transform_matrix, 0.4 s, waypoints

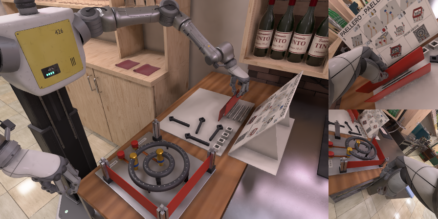R 487 -321 221, 0 0 -100, 85 53 0, 32, tips 15 27 134, 26 76 135, 7 75 135, -11 43 71. L 747 512 121, 0 0 -100, -99 13 0, 0, tips 17 -42 134, 25 -56 135, 7 -57 135, -11 -46 61. Base. Camera 895 -445 676, -43 69 -58, 86 50 -5
right matrix: -0.530 0.848 0.004 0.487 0.848 0.530 -0.003 -0.321 -0.005 0.001 -1.000 0.221; gripper: 0.032; thumb: 0.015 0.027 0.134; index: 0.026 0.076 0.135; middle: 0.007 0.075 0.135; ring: -0.011 0.043 0.071
left matrix: -0.126 -0.992 0.004 0.747 -0.992 0.126 -0.001 0.512 0.000 -0.004 -1.000 0.121; gripper: 0.000; thumb: 0.017 -0.042 0.134; index: 0.025 -0.056 0.135; middle: 0.007 -0.057 0.135; ring: -0.011 -0.046 0.061
base: 0.000 0.000 0.000

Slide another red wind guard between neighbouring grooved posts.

right matrix: -0.530 0.848 0.004 0.487 0.848 0.530 -0.002 -0.321 -0.004 0.002 -1.000 0.221; gripper: 0.033; thumb: 0.014 0.026 0.134; index: 0.026 0.076 0.136; middle: 0.007 0.076 0.136; ring: -0.011 0.044 0.071
left matrix: -0.412 -0.911 0.012 0.724 -0.911 0.412 -0.012 0.436 0.006 -0.016 -1.000 0.184; thumb: 0.017 -0.052 0.131; index: 0.024 -0.050 0.133; middle: 0.006 -0.053 0.132; ring: -0.011 -0.046 0.060
